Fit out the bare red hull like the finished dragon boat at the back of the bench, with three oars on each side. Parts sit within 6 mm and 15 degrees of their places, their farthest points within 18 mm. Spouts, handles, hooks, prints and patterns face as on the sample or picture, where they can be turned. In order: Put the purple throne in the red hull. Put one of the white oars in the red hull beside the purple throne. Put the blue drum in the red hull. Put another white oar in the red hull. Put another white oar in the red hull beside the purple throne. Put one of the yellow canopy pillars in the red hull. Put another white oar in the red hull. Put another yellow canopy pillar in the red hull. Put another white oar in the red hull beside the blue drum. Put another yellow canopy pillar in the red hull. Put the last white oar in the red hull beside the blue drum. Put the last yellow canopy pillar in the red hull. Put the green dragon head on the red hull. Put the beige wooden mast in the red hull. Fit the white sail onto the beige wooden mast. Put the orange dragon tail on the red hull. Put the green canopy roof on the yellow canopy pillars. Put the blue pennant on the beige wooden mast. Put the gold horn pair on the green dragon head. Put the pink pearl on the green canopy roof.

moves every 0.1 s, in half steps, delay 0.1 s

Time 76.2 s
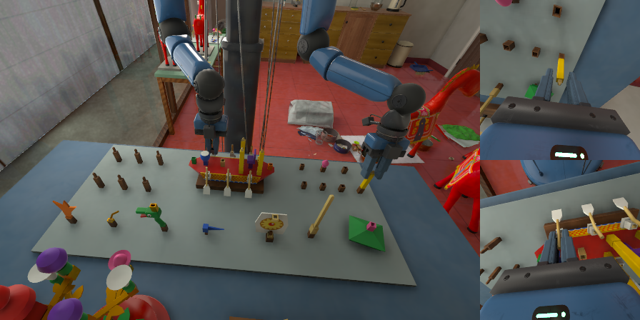C544 R482621383499600501600501493011e446549453 L604618357500598479600500499029e560549435

R500510500 L499504502500500500500
R499506502
hold
hold
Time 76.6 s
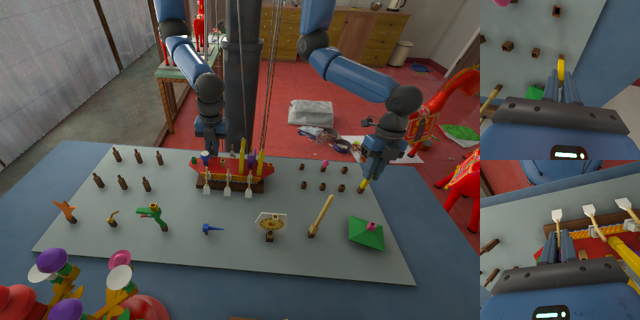C544 R482622383499600500600501493011e447549453 L603618357500598479600500499012e560549436

L500500500500500500496
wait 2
R500502500500500500513 L500490500
L500480500
L500470500
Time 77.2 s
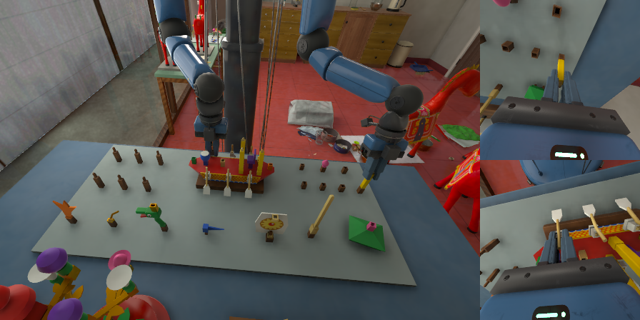C544 R482622383500600500600500493012e447549453 L604617357500598479600500499012e560549436

R500500500 L496462502
L480464504
R499496502 L462472507
R499484502 L441478512
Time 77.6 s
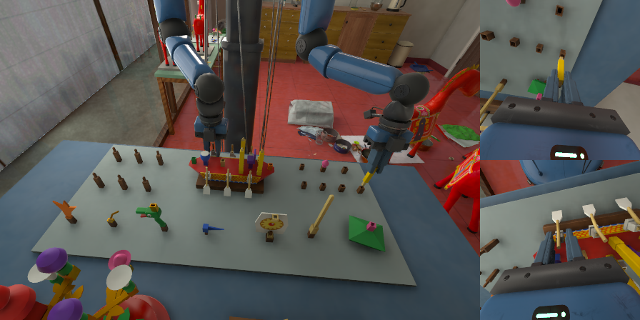C544 R482622383499600500600501493024e446549453 L601610358500598479600500499012e558549439

R500472500 L426480515500502500500
R500458500 L416482517
R500448500 L413484517
R497446492 L415486515499502502500
